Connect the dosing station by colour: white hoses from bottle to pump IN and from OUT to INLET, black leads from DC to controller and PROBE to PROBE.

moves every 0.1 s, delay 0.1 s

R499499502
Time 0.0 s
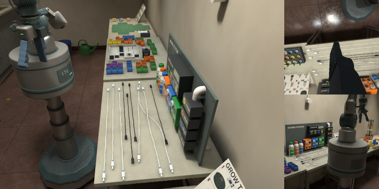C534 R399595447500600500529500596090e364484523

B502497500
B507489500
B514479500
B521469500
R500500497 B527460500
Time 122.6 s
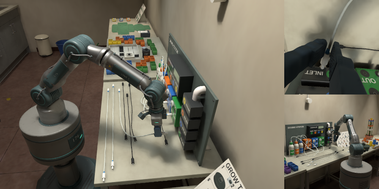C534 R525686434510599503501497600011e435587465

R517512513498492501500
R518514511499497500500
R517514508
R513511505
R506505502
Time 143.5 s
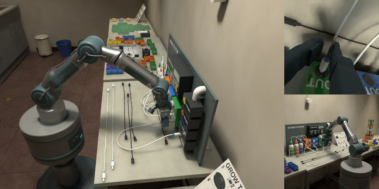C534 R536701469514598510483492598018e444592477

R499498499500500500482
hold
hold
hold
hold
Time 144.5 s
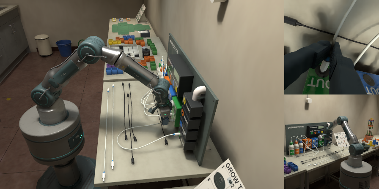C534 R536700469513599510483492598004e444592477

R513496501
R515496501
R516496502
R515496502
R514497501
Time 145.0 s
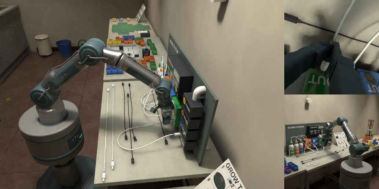C534 R538700469512599511483492598004e446595477

R511498501
R507498500
R502499500
R499499499
R498499499
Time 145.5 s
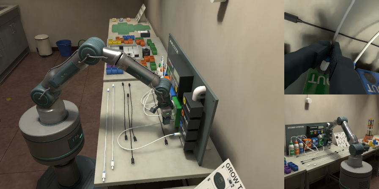C534 R538700469514599510483492598004e445594477

hold
hold
R498499500500501500513
hold
hold
hold
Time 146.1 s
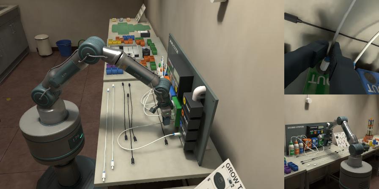C534 R538700470514598510483492598017e445593477

hold
hold
R498494498
R495485498
R491479496500501499515
R487478494501503499500
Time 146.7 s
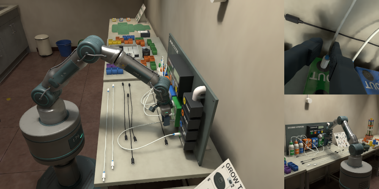C534 R537697469514598510484492598019e443591477

R482485490502508500500
R477493484503513501500
R473498481503516501500
R472499479504518500500
R472498479504518500500
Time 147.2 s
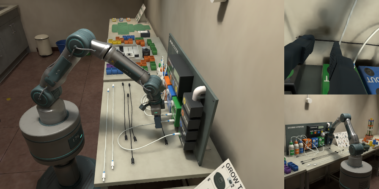C534 R523692461517598512508487599034e431581474

R472498479503518501500
R472499479503518501500
R473500479503518500500
R473499479503518500500
R473499479503518501500
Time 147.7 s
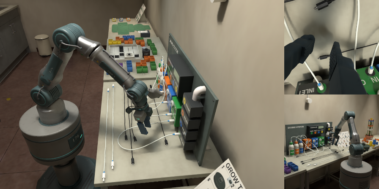C534 R510692451521597512538481590034e423576471

R474499478503518501500
R474500478503518500500
R474499478503518500500
R474499478503518501500
R475499478503518500500
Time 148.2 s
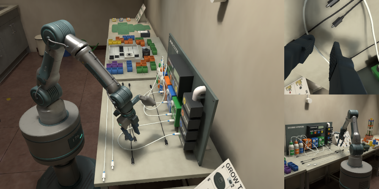C534 R495692439525596510567475570034e413571468

R475500478503518500500
R474500477503518500500
R475500477503517501500
R475500477503517501500
R476499477503518500500
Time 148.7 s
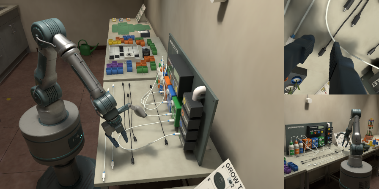C534 R481692426528596508586472542034e405569465

R477501478503518500500
R479505479502517500500
R482510482501513501500
R486516486501508501500
R491519491500504500500
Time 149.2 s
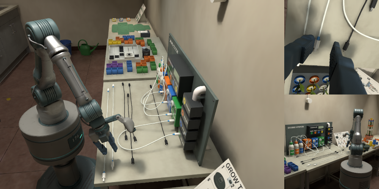C534 R470696415530595504594470514034e401568461

R496520495
R499514499
hold
hold
R499499501500500500500
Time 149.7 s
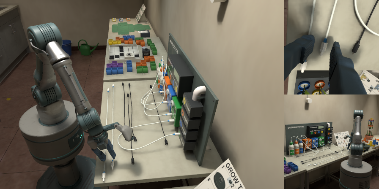C534 R469703413530595503595470512034e404571456

hold
R500504502500500500484
R500513504500501500500
R500518504
R501516503
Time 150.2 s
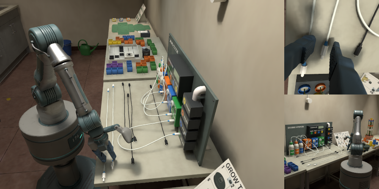C534 R469709414530595504595470511018e407573454

R502513503
R502511503
R501509502
R500505501
R501504501
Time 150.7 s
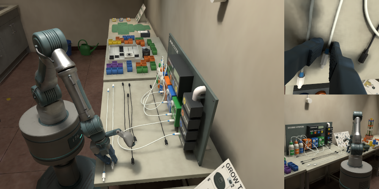C534 R470714414530595503595470511017e410575452

R501504501500500500483
hold
hold
hold
hold
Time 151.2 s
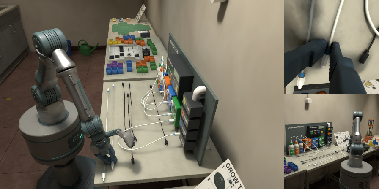C534 R470714414529596503595471511012e410575451

hold
R501498501
R501489501
R500480501
R498476501
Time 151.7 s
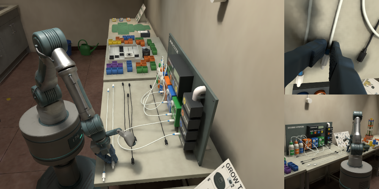C534 R470712414530595504595470511011e409575452

R498483501
R499492500
hold
R500499501
hold
